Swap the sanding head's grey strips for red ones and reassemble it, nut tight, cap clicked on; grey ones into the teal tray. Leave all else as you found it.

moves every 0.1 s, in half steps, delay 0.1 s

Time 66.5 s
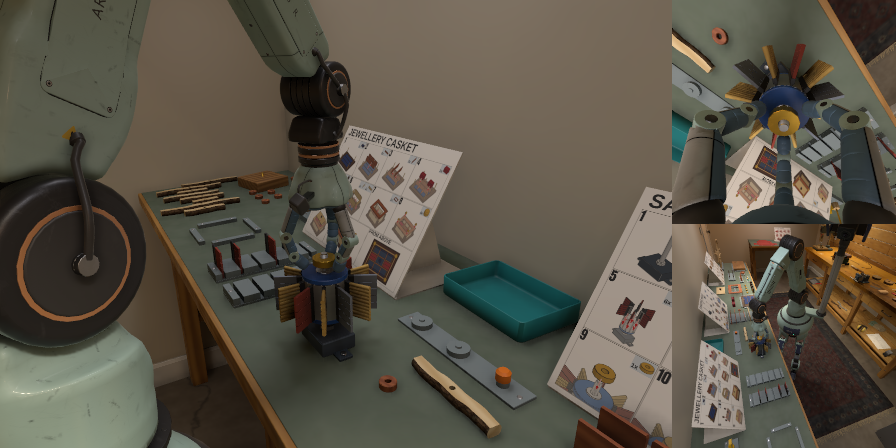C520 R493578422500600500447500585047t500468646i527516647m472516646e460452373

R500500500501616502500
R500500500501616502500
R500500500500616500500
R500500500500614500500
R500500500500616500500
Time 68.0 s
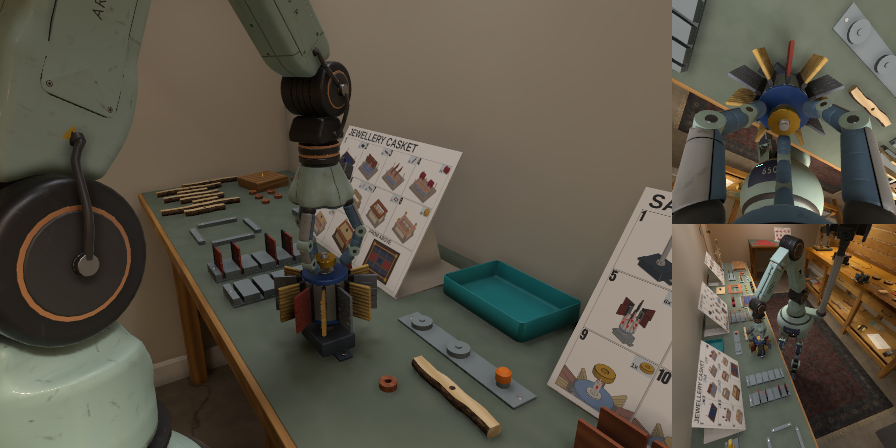C520 R493578422500600500542500409044t500470646i526515647m474515647e460452373

R500500500500536500500t500504500i496498500m504498500
R500500500500512500500t500504500i496498500m504498500
Rt500504500i496498500m504498500
R500500500500494500500t500504500i500500499m504498500
R500500500500474500500t500503499i495497498m505497498
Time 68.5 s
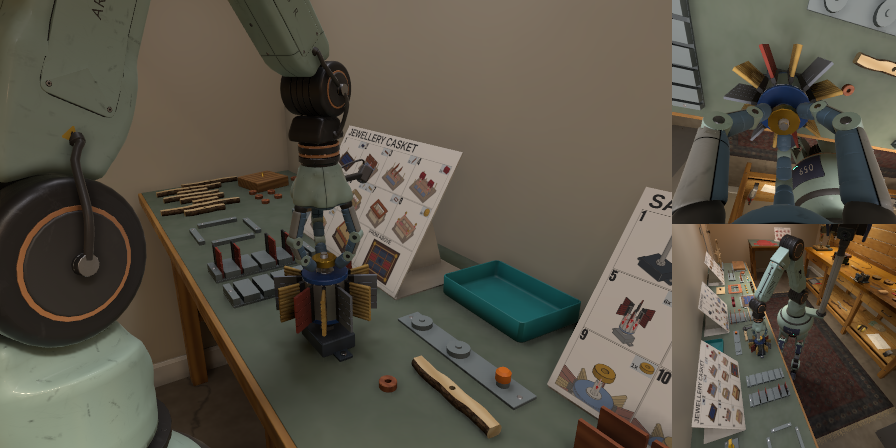C520 R493578422500600500521500402034t500475647i522513647m479512647e460452373

R500500500500450500500t500511495i484491492m515491492
R500500500500420500500t500515493i479487489m519489489
R500500500500396500500i481488490
R500498500500386500500t500515493i481487490m519490490
R500498500500384500500t500517492i479485488m522488488
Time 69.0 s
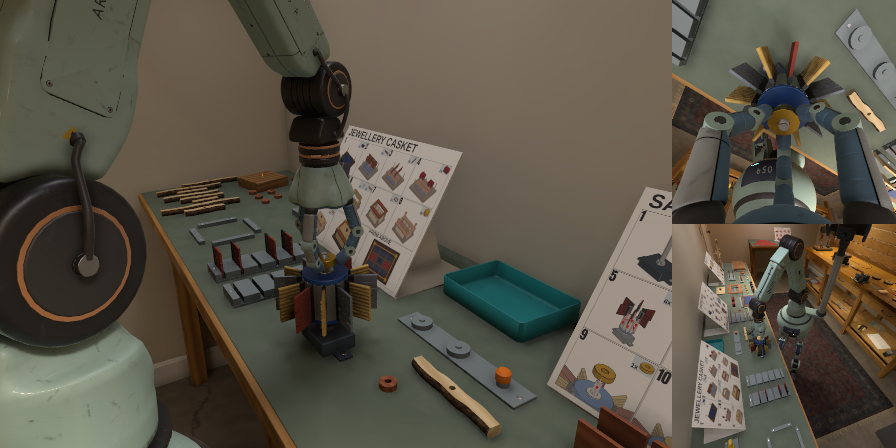C520 R493578422500600500578500437030t500477646i520513646m480511646e460452373

R500498500500384500500t500519491i476484486m524487486
R500498500500384500500t500520490i475483485m525486485
R497498499500384500500
R497498499500384500500
R499498498500384500500
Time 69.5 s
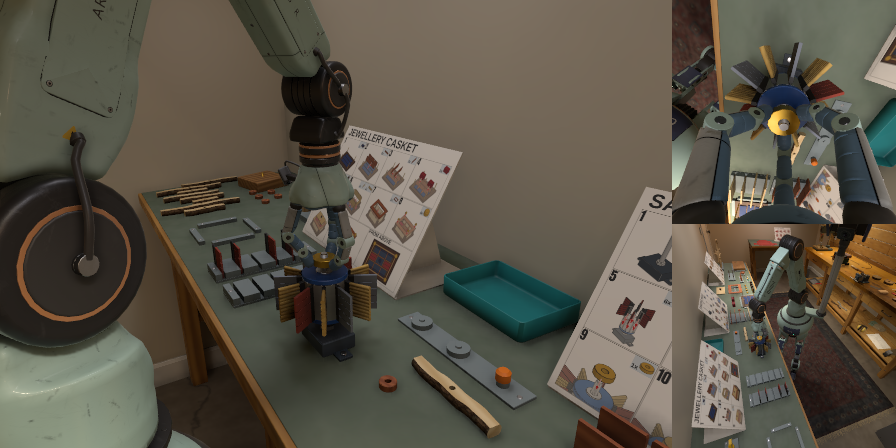C520 R493578422500600500591500541030t500477646i520513646m481512646e460452373

R499498498500384500500
R499498498499384498500
R499498498499384498500
R499498498500382500500
R499498498500382500500
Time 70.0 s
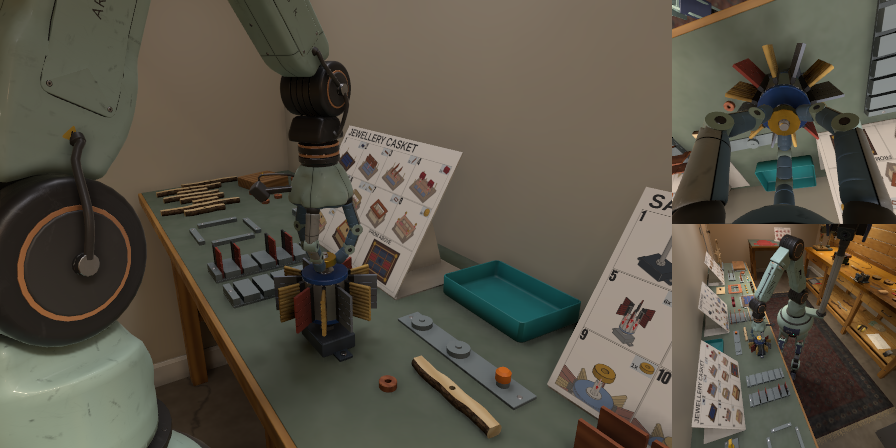C520 R493578422500600500505500600030t500478646i520513646m481512646e460452373

R499498498500384500500
R499498498500384500500i476482485
R499498498499384498500
R499498498499384498500
R499498498500382500500
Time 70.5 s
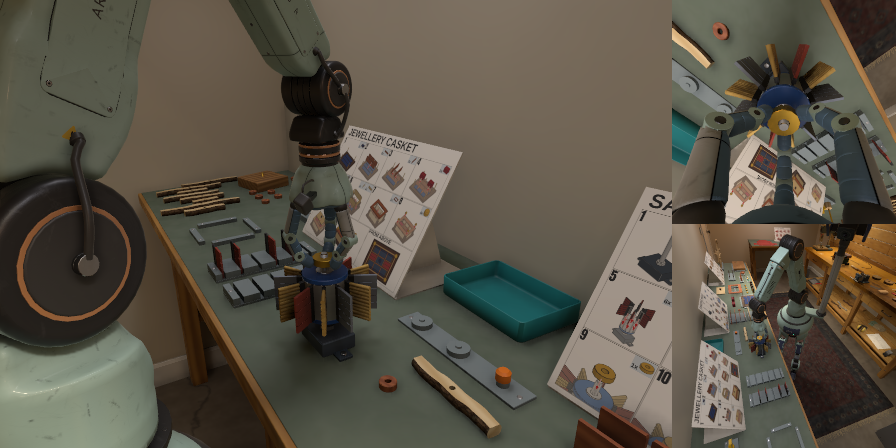C520 R493578422500600500413500550030t500477646i519512646m480512646e460452373

R500500500500384500500
R500500500500384500500
R500500500500388500500
R500498500500408500500
R500498500500434500500
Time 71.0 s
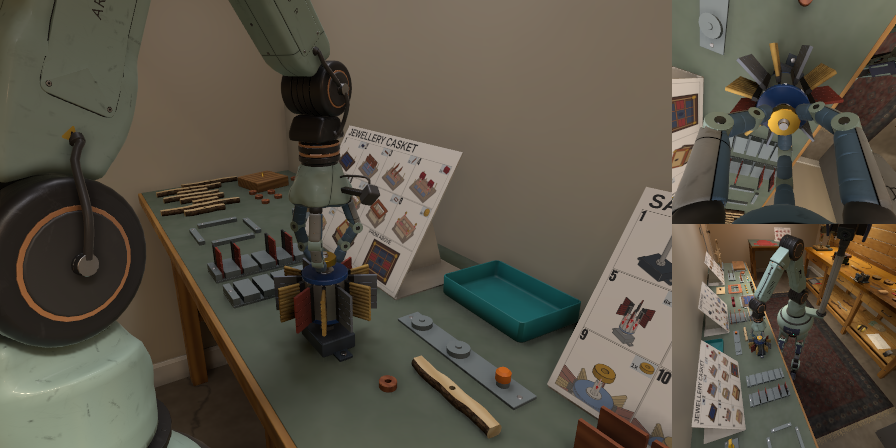C520 R493578422500600500415499448030t500477646i520511646m481512646e460452373

R500496500502466499500
R500494500i475483484m523484485
R500494500t500517492i478485487m520486488
R500496500500500500500t500514494i483487490m516489491
hold
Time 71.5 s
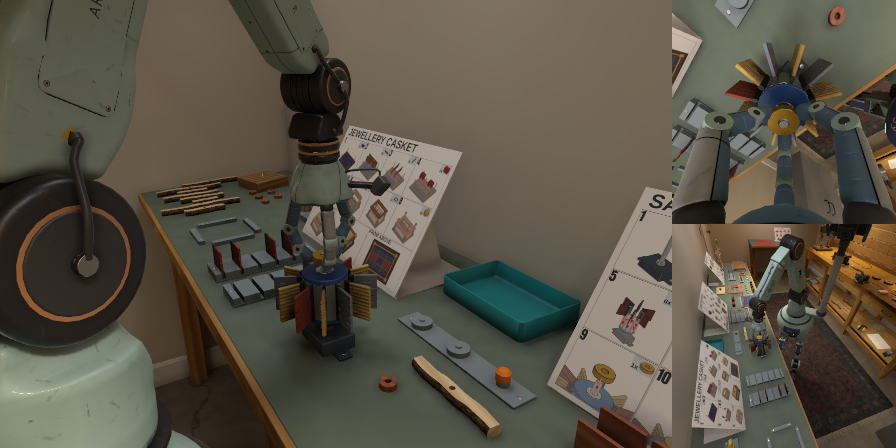C520 R493577422500600500428500430030t500477646i520511646m481512646e460452372

hold
R500490500t500513494i484489491m514490492
R500480500t500512495i486490493m512491494
R500466500t500510496i488491494m510492495
R504460500500502500500t500511496i487491494m511492495
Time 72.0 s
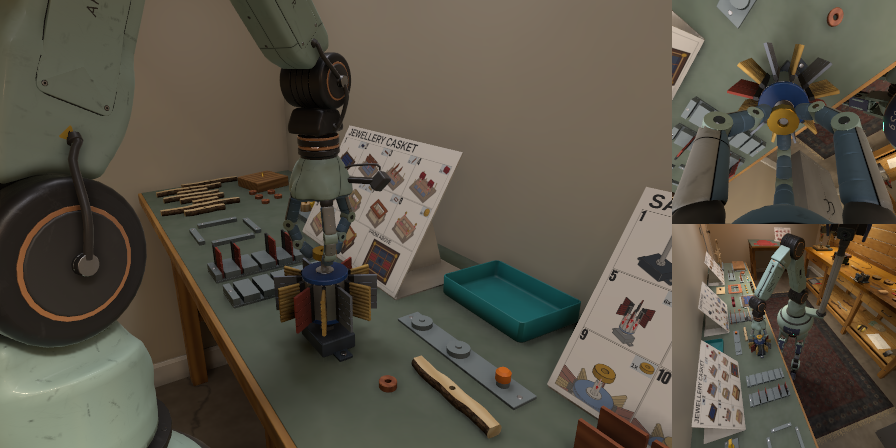C520 R493573422500600500428500430030t500476646i521511646m481511646e458450370

R520466504500514500500t500512495i487490493m512492494
R540480509498528501500t500513495i486490493m513492494
R571500517498546501500
R595520520500562500500t500512495i487491493m512492494
R604544520500570500500
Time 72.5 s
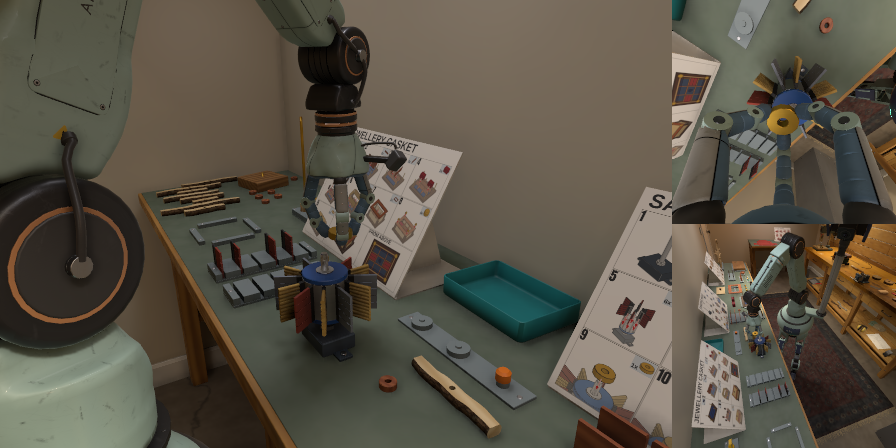C520 R505568425499600500412499452031t500476646i521511646m481511646e464453373

R605564520499572498500
R594584519499566498500i488491494m511492495
R577596516501554497500
R556606510501538497500
R535602507501524497500
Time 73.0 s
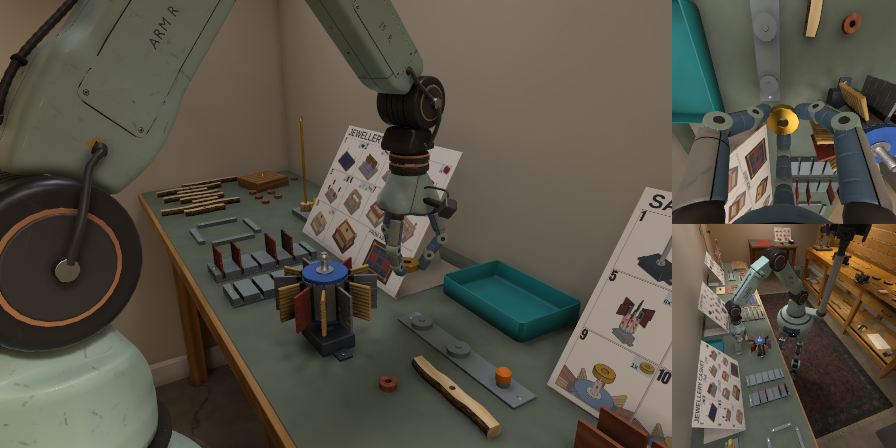C520 R529589430499600499400499509031t500475646i521511646m480511646e485470387

R515576504502512499500
R504548500502506499500
R500522500
R500510500
hold
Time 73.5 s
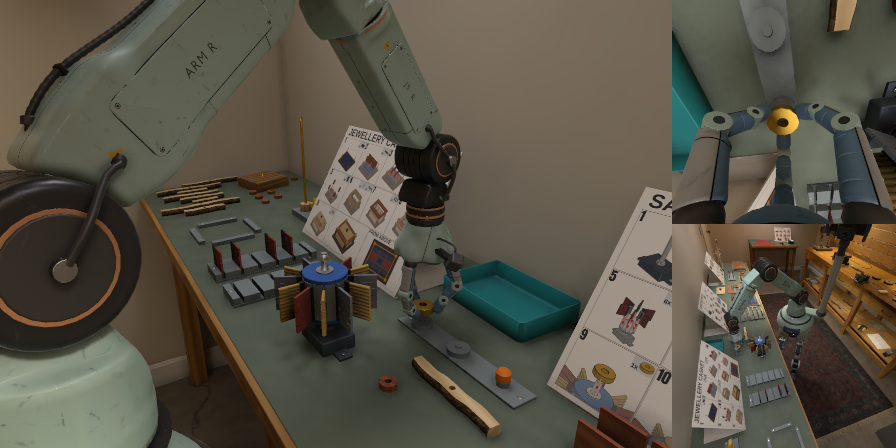C520 R533604430500600500402500517031t500475646i521511646m480511646e490478392

hold
hold
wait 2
R498508501
R499516503
R499518503
